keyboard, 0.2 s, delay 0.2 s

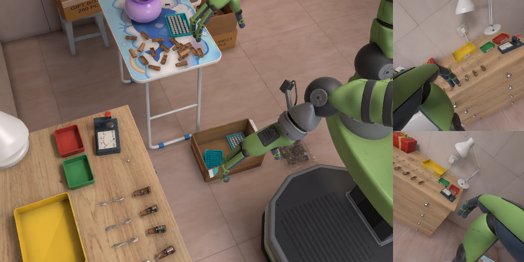R 113 788 869, 0 100 0, -92 0 -39, 118, tips 15 -28 141, 23 110 144, 6 110 144. L 178 822 458, 0 100 0, 92 0 39, 118, tips 15 27 141, 23 -110 144, 6 -110 144. Camera 1042, 5 83 55, 100 -6 0

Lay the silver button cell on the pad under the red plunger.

R> d1 f18 L> f19
